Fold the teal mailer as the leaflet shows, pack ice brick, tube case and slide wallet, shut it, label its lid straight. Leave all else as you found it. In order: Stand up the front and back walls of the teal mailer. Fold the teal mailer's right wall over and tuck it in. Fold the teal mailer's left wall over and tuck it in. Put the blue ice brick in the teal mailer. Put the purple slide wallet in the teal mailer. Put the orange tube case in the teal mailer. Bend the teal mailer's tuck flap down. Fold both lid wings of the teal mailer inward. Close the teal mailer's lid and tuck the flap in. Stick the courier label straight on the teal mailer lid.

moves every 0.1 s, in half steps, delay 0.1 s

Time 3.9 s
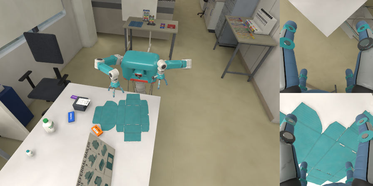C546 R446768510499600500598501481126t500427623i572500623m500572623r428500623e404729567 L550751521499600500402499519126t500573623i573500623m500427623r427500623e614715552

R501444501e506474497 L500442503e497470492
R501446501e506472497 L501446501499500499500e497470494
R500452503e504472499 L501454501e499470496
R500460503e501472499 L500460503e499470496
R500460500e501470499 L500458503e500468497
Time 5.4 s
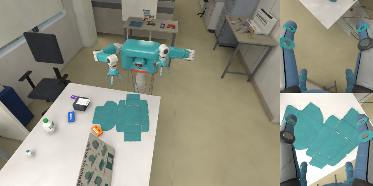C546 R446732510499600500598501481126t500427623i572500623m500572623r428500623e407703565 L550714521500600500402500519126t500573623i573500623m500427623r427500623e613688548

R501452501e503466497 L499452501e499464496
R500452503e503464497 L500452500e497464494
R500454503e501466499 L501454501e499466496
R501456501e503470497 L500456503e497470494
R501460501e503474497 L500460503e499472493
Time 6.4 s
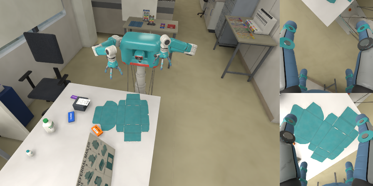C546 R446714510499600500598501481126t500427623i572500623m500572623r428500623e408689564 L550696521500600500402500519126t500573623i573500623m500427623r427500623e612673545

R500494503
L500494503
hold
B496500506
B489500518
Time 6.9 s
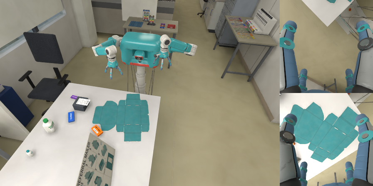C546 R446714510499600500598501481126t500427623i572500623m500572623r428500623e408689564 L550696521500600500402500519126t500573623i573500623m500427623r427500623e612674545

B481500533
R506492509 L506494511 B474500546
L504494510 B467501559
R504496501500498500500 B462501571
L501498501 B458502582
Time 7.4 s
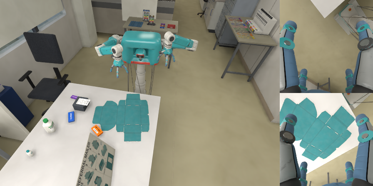C546 R460713515499600500600501492126t500427623i572500623m500572623r428500623e416689564 L562696538500600500400500508126t500573623i573500623m500427623r427500623e621674568

L503498503 B456503591
B456504597
R501498501 B458506597
B461507594
B466509588
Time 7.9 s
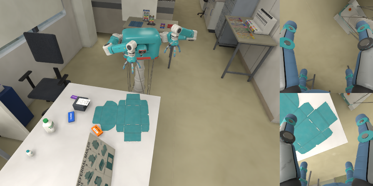C546 R487713530499600500599501515126t500427623i572500623m500572623r428500623e434689568 L581696576500600500401500485126t500573623i573500623m500427623r427500623e632674618

B473511577
B481512565
R499500496 L500498494 B490513552
R499500496 L500498494 B498514539
R500498497 B505515526
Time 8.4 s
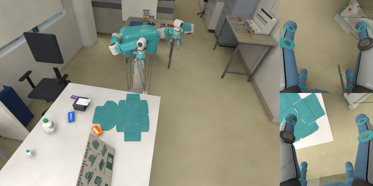C546 R507713542499600500595501533126t500427623i572500623m500572623r428500623e448689569 L591696603500600500405500468126t500573623i573500623m500427623r427500623e634674654

L499500496 B511516519
B516517517
R500498497500502500500 L500498497 B521518515
R500500497 L501498499 B526519522
R501500499500500500500 B531519531
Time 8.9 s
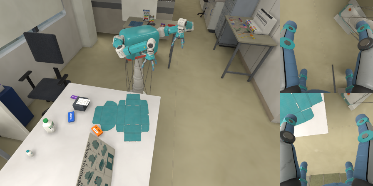C546 R527713538499600500589501545126t500427623i572500623m500572623r428500623e464689557 L602696610500600500411500455126t500573623i573500623m500427623r427500623e637674666

B535521539
R503498500 B538522546
B540524551
R501498501 B543525554
L501498501 B544527557
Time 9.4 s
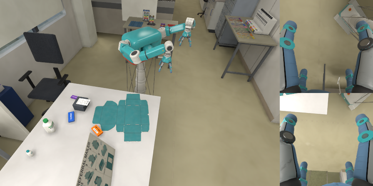C546 R565713529500600500577501564126t500427623i572500623m500572623r428500623e500689534 L622696617500600500423500436126t500573623i573500623m500427623r427500623e643674679

R503498500 B545529559
L501498501 B545531559
B545533557
B543535555
B540538551
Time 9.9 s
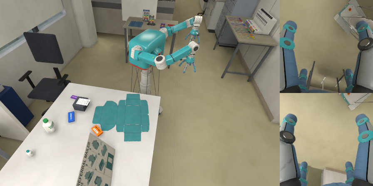C546 R616713530500600499555501584126t500427623i572500623m500572623r428500623e552689516 L645696631500600500445500416126t500573623i573500623m500427623r427500623e647674697

B537540545
B534542538
B530543532
B525545524
B519547515
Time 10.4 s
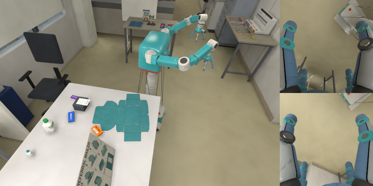C546 R657713542500600499533501594126t500427623i572500623m500572623r428500623e598689513 L661696647500600500467500406126t500573623i573500623m500427623r427500623e646674711

L496496501 B513548506
R490494501 B508549496
B502550486
B500551477
R496496496 B503550479
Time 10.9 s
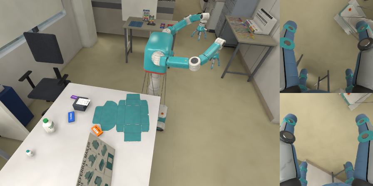C546 R671713548499600499525501597126t500427623i572500623m500572623r428500623e615689513 L667696652500600499475500403126t500573623i573500623m500427623r427500623e647674715

R499498501 B509549476
L507500501 B516549459
R503500497 L504500496 B523548445
B529546435
R496498496 B534543428
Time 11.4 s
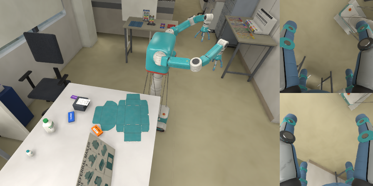C546 R676713541500600499529501596126t500427623i572500623m500572623r428500623e619689509 L676696645500600500471500404126t500573623i573500623m500427623r427500623e659674709

L503498500 B539540421
B544537414
L503500494500502500500 B549534408
R499498496500502500500 B553530403
L499498499 B557526399
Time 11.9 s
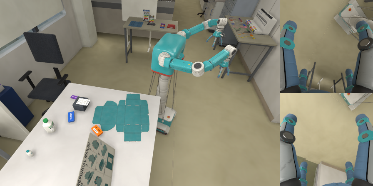C546 R681713513500600499547501588126t500427623i572500623m500572623r428500623e619689493 L701696616500600499453500412126t500573623i573500623m500427623r427500623e697674682

R500498497 B561521396
B564517393
B567512390
L500498497 B569508389
B571503389
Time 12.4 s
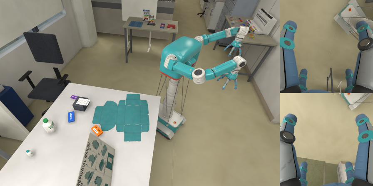C546 R680713477500600499568501573126t500427623i572500623m500572623r428500623e614689470 L725696572500600499432499427126t500573623i573500623m500427623r427500623e741674631

B572498388
R497498497 L497498497 B573493390
B573490401
B573486415
B572484430
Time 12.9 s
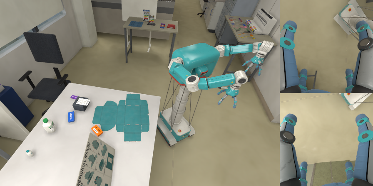C546 R657713428499600500591501541126t500427623i572500623m500572623r428500623e596689450 L736696498500600500409499459126t500573623i573500623m500427623r427500623e773674552

L499496501 B570483446
R501498501 B567481452
L500498503 B563480455
L497498503 B558478459
B552477464
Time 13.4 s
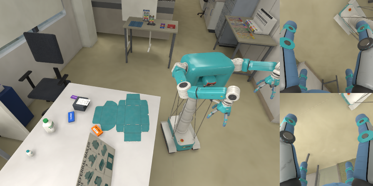C546 R633713397499600500599501514126t500427623i572500623m500572623r428500623e578689433 L727696442500600500401499486126t500573623i573500623m500427623r427500623e777674478

R500496503500498500500 L499496504500498500500 B547475470
B541474477
B535472483
B529471489
R500496506 L501496507 B522470495
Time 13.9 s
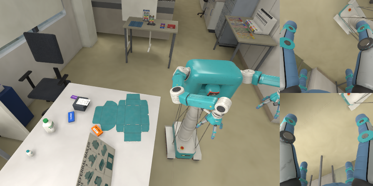C546 R609713374499600500600501494126t500427623i572500623m500572623r428500623e565689423 L710696398500600500400500506126t500573623i573500623m500427623r427500623e769674429

B515469502
B509468510
R503496506 B502467517
B498467517
B499469497
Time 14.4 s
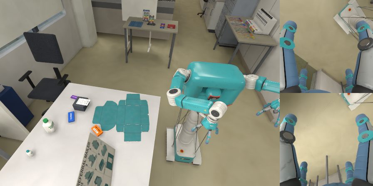C546 R603714366499600500599501490126t500427623i572500623m500572623r428500623e561689417 L705696387500600500401500510126t500573623i573500623m500427623r427500623e766674416

B502470477
R487502496 B505469477
B507469478
B510467477
B513465475
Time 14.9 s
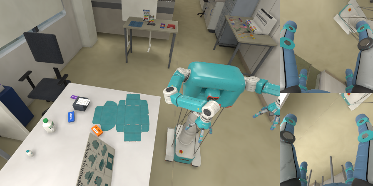C546 R590714369499600500598501479126t500427623i572500623m500572623r428500623e554689424 L695696379500600500402500521126t500573623i573500623m500427623r427500623e757674401

B515464468
B517462461
L497500497 B520461454
R501496501 L500498500 B523459451
R499498501 B525457448
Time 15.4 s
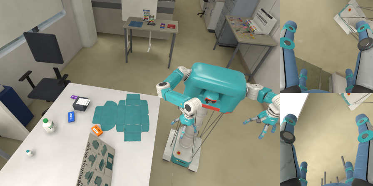C546 R567713376499600500592501460126t500427623i572500623m500572623r428500623e542689436 L671696363499600500408499540126t500573623i573500623m500427623r427500623e736674372

B527455444
L499498501 B530453441
B532451439
R497498500 L497498500 B532449438
B532448438
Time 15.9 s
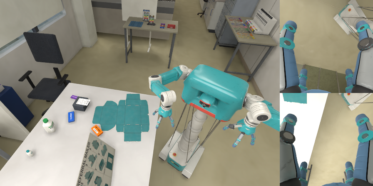C546 R536713391499600501577501436126t500427623i572500623m500572623r428500623e529689456 L632696350499600500424499564126t500573623i573500623m500427623r427500623e697674340

B531445440
B531443443
B530441445
B528439447
B526437451
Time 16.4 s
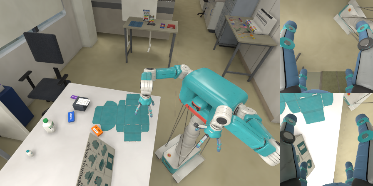C546 R508713414500600501554501416126t500427623i572500623m500572623r428500623e521689478 L587696346500600500446499584126t500573623i573500623m500427623r427500623e646674317

B525435457
B523433462
B521431467
R500498500 L501498501 B518429473
B515428480
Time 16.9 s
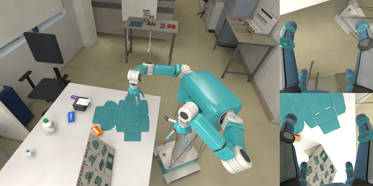C546 R490713437500600501532501405126t500427623i572500623m500572623r428500623e518689496 L551696352500600500468500595126t500573623i573500623m500427623r427500623e602674310

B512426487
B510425495
L506496500 B507423503
R504496499 B503422511
B500422517
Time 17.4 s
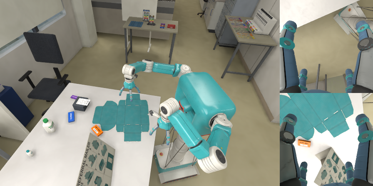C546 R482713450500600501521501402126t500427623i572500623m500572623r428500623e518689505 L533696358500600500480500598126t500573623i573500623m500427623r427500623e579674310

L508496500
B497423506
B495425478
R494500508 L494498508 B497426473
L491498508 B500425489
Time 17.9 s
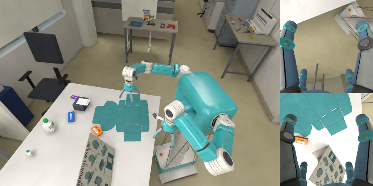C546 R483713445499600501524501403126t500427623i572500623m500572623r428500623e516689502 L537696355499600501476499597126t500573623i573500623m500427623r427500623e582674309

B503424508
B502423514
B501423512
B501422509
B501422507
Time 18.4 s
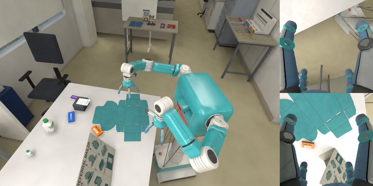C546 R481713455500600501516501401126t500427623i572500623m500572623r428500623e518689509 L527696361500600501484499599126t500573623i573500623m500427623r427500623e570674311

B502421506
B502421506
L504496501 B502420506
B503419505
B503419504
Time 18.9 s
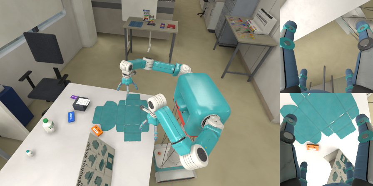C546 R478713462500600501511501401126t500427623i572500623m500572623r428500623e519689513 L519696365500600500490500599126t500573623i573500623m500427623r427500623e559674313

B502418504
B503417504
B503416504
B502416504
B502415504
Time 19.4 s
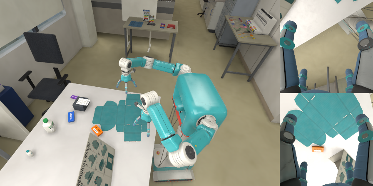C546 R476713469500600501504501400126t500427623i572500623m500572623r428500623e520689518 L511696370500600500496500600126t500573623i573500623m500427623r427500623e547674315

B503414504
B502414504
B502413505
B502412506
B501411507
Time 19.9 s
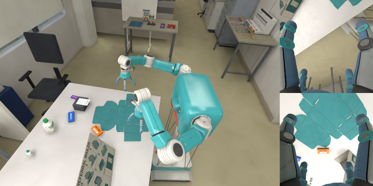C546 R474714476500600501498501400126t500427623i572500623m500572623r428500623e521689522 L503696375500600500502500600126t500573623i573500623m500427623r427500623e535674318

B500411508
B500410509
B500409510
B499409511
B499408512
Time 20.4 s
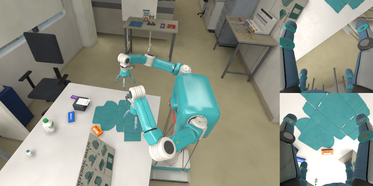C546 R473713482500600501492501400126t500427623i572500623m500572623r428500623e522689526 L496696380500600500508500600126t500573623i573500623m500427623r427500623e526674321

B498408514
B497408515
B496408512
B493410487
R503496506
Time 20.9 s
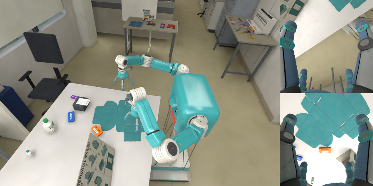C546 R470713476500600501498501400126t500427623i572500623m500572623r428500623e516689522 L498696375500600501502499600126t500573623i573500623m500427623r427500623e531674318

L499498510
hold
hold
R506494486 L507496487
hold
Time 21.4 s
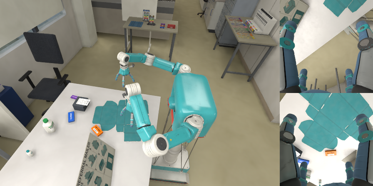C546 R471714486501600501490501400126t500427623i572500623m500572623r428500623e522689528 L492697384500600500510500600126t500573623i573500623m500427623r427500623e521674324

R507492501 L510496501
hold
R493502507
hold
R500498497 L500498497 B500500500
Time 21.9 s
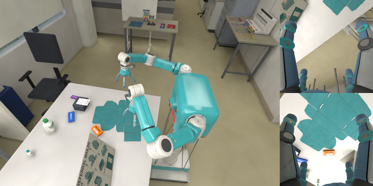C546 R473713488500600501489501401126t500427623i572500623m500572623r428500623e524689529 L494696385500600500511500599126t500573623i573500623m500427623r427500623e521674325

hold
hold
hold
hold
hold
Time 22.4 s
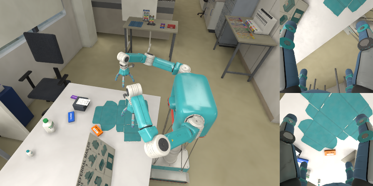C546 R472713487500600501490501400126t500427623i572500623m500572623r428500623e522689529 L493696385500600500510500600126t500573623i573500623m500427623r427500623e521674324

hold
hold
hold
hold
hold
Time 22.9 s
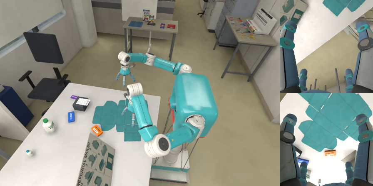C546 R473713488500600501489501401126t500427623i572500623m500572623r428500623e524689529 L493696385500600500511500599126t500573623i573500623m500427623r427500623e521674325

hold
hold
hold
hold
R501500501 L504498501
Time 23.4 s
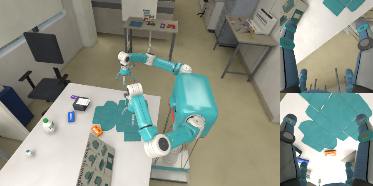C546 R473713488500600501489501401126t500427623i572500623m500572623r428500623e524689529 L493696385500600500511500599126t500573623i573500623m500427623r427500623e521674325

R494512506500498506500e503502511 L504500513506500497500e501496501
R484530510500498511500e508500523 L506504528513502493500e504490501
R473552515500496517500e514504534 L505510548523502489500e503488503
R465568521500494523500e513520538 L507514561530502485500e494500508
R459578524500494525500e511540537 L508514568533500482500e484516513
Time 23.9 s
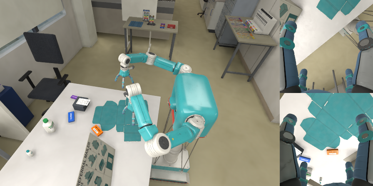C546 R470718489495600501491500400126t500427623i572500623m500572623r428500623e525690533 L494697389504600507512493599126t500573623i573500623m500427623r427500623e522672326

R456582524498494527500e511548534 L507512569533500482500
R455584522500494528500e511560531 L505508571533498482500
R456584524500494528500e511564526 L507504569534496480500
R457582522500492528500 L505500568534494480500
R457586525500492528500 L504500564531494480500
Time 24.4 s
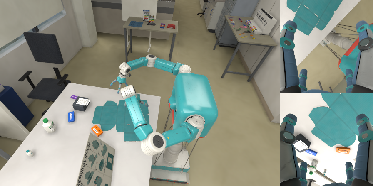C546 R457743496469595500497499400126t500427623i572500623m500572623r428500623e528703542 L496701410521590539506459591126t500573623i573500623m500427623r427500623e517678329

R456582524498494530500 L500496562531492480500
R455582525500494528500 L498494561531490480500
R455584525500494528500 L496492558530488479500
R456584524498494527500 L493490555530488479500
R457580522498494527500 L488488554528486480500
